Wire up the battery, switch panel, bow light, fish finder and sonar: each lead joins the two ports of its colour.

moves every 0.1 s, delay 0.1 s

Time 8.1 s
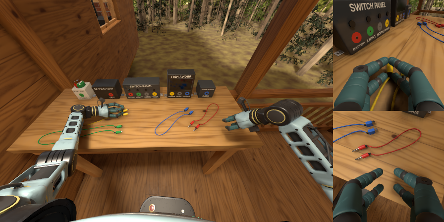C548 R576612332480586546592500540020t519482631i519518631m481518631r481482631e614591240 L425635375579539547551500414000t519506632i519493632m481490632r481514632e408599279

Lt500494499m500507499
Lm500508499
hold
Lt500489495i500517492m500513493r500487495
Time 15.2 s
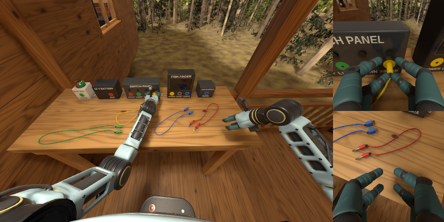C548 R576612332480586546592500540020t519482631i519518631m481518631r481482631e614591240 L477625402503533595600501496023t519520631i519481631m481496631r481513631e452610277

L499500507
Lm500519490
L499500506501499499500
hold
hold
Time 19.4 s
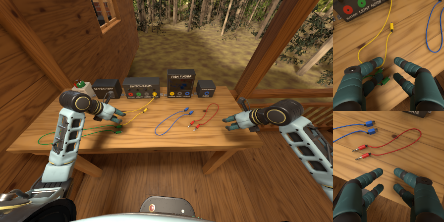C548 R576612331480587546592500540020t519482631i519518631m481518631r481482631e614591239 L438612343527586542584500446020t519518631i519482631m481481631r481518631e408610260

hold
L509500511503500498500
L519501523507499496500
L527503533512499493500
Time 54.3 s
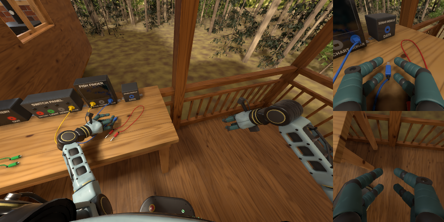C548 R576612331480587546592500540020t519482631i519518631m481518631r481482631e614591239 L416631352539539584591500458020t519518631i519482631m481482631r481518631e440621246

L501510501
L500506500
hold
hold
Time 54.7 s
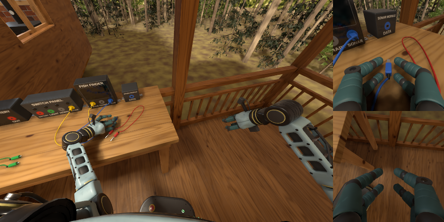C548 R576612331480586546592500540020t519482631i519518631m481518631r481482631e614591239 L416635354539539584591500458020t519518631i519482631m481482631r481518631e441621247

Lr500500501
hold
hold
Lt500495500i500505500m500504500r500495500
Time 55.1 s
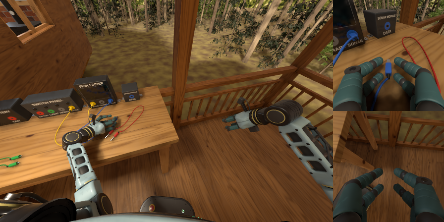C548 R576612331480586546592500540020t519482631i519518631m481518631r481482631e614591240 L416635354539539584591500458020t519518631i519482631m481482631r481518631e440621247

hold
Lt500495500i500505500m500505500r500495500
Lt500495500i500505500m500505500r500494500
Lt500495500i500505500m500505500r500494500
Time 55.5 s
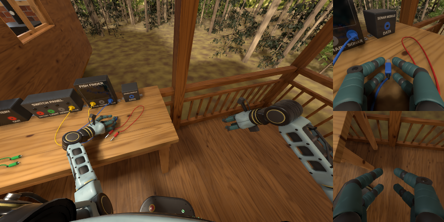C548 R576612332480586546592500540020t519482631i519518631m481518631r481482631e614591240 L416635354539539584591500458011t519513631i519486631m481484631r481517632e440621247

Lt500495500i500505500m500505500r500493499
L499503500t500495500i500505500m500505500r500492499
Lt500495500i500505500m500505500r500492499
Lt500495500i500505500m500505500r500492499
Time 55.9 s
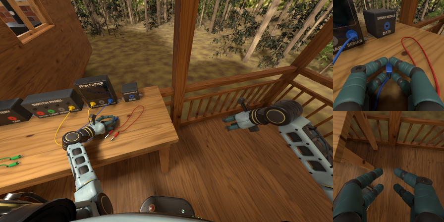C548 R576612332480586546592500540020t519482631i519518631m481518631r481482631e614591240 L416635354539539584591499458000t519507631i519492631m481490631r481514632e440621247

Lt500494500i500506500m500501500r500497499
Lt500494499i500507499
Lt500494497i500508496m500508497r500490496
Lt500485492i500522488m500521490r500476489
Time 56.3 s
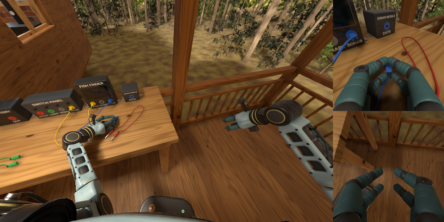C548 R576612332480586546592500540020t519482631i519518631m481518631r481482631e614591240 L416635354539539584591499458000t519505633i519492633m481491632r481513633e440621248

Lt500476484i500535475m500534478r500463477
Lt500471479i500542465m500539468r500455466e490501493
Lm500537469e474500482
Lr500456467e458498473
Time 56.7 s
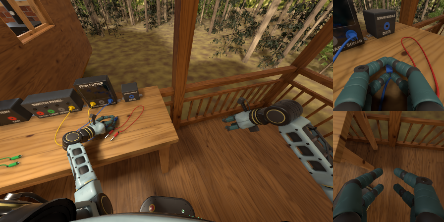C548 R576612332480586546592500540020t519482631i519518631m481518631r481482631e614591240 L416635354539539584591499458000t519503631i519493632m481496630r481512632e440621247

L498502499500500501500e449494470
Le444489472
Le442483475
Le441478480
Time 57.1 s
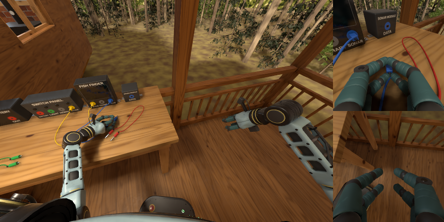C548 R576612332480586546592500540020t519482631i519518631m481518631r481482631e614591240 L416635354538539584591500458000t519502631i519493632m481496630r481511632e425620238

L500502498e442473485
L501496499499500500500e455476491
L504488501e471483497
L510478506496496501500e486492504
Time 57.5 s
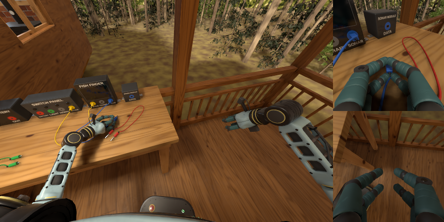C548 R576612331480586546592500540020t519482631i519518631m481518631r481482631e614591240 L416635354538539584591500459000t519502631i519493632m481496630r481511632e406612232

L517472511493491503500e500502513
L524471519491485504500
L529473525491481504500
L534478531493478502500
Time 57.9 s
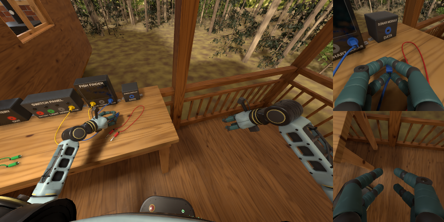C548 R576612331480587546592500540020t519482631i519518631m481518631r481482631e615591240 L421627358530546584594500466000t519502631i519493632m481496630r481511632e405612236

L537482535496476501500
L538488536501476500500
L537493536505477500500
L532500532508479500500
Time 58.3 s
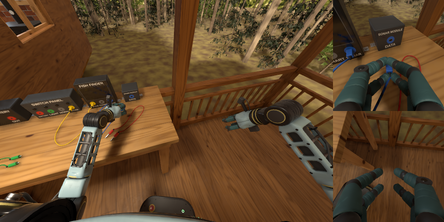C548 R576612331480587546592500540020t519482631i519518631m481518631r481482631e614591239 L432621369507551585600500491000t519502631i519493632m481496630r481511632e422618250

L526504527510482501500
L518510522509486501500
L512513520508490501500
L506513514505494501500e518496508
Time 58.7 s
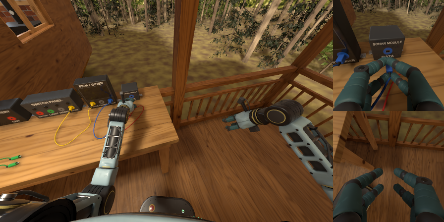C548 R576612331480587546592500540020t519482631i519518631m481518631r481482631e614591239 L441622379488543589599500514000t519502631i519493632m481495630r481511632e442619257

Le507498504
hold
hold
hold
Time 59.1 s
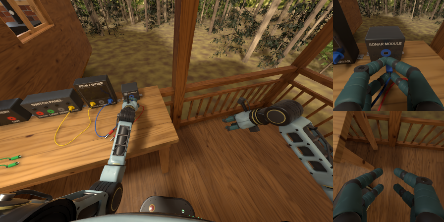C548 R576612331480587546592500540020t519482631i519518631m481518631r481482631e614591239 L443625383482539590598500519000t519502631i519493632m481495630r481511632e446619258

hold
hold
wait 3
L499500499t500486490i500528481
Lt500513500i500493499m500525484r500471483
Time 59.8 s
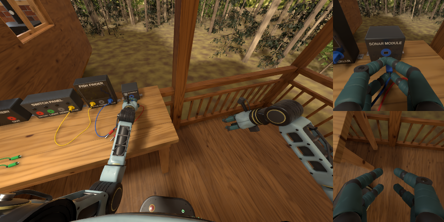C548 R576612331480587546592500540020t519482631i519518631m481518631r481482631e614591239 L443625383482539590598500519000t519502631i519493632m481496630r481511632e446619258

hold
Lr500470483
Li500493500
hold
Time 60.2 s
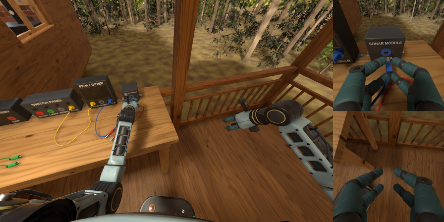C548 R576612331480587546592500540020t519482631i519518631m481518631r481482631e614591239 L443625383482539590598500519010t519514631i519488631m481495631r481512632e446619258

hold
hold
hold
L499498500499500504500
L499498501497500509500
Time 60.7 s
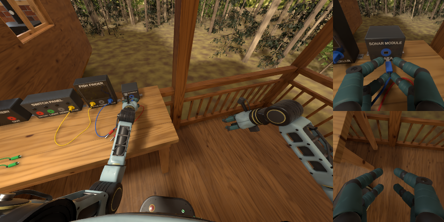C548 R576612331480587546592500540020t519482631i519518631m481518631r481482631e614591239 L442625383482539590598500519015t519515631i519484631m481495631r481512632e446619258

L501497502495500514500
L502498503494500518500
L502498503493500521500
L502499503493501522500
